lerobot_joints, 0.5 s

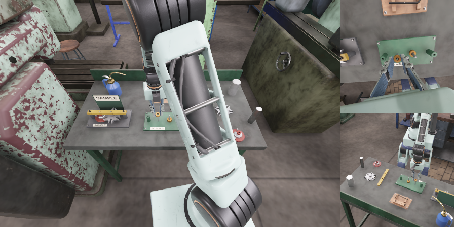R joints -28 32 -19 111 16 40 0, 478 103 87, 0 0 -100, 0 -100 0, 25. Torso joints 408. Base. Camera -6 122 678, 61 -11 -78, -17 -98 0
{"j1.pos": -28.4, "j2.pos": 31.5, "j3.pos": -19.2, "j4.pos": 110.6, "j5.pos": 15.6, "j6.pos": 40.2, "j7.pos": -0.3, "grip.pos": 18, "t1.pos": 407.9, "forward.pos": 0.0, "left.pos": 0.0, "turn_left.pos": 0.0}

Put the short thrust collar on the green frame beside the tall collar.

{"j1.pos": -27.8, "j2.pos": 32.8, "j3.pos": -18.5, "j4.pos": 110.9, "j5.pos": 16.3, "j6.pos": 38.5, "j7.pos": -0.8, "grip.pos": 10, "t1.pos": 407.9, "forward.pos": 0.0, "left.pos": 0.0, "turn_left.pos": 0.0}
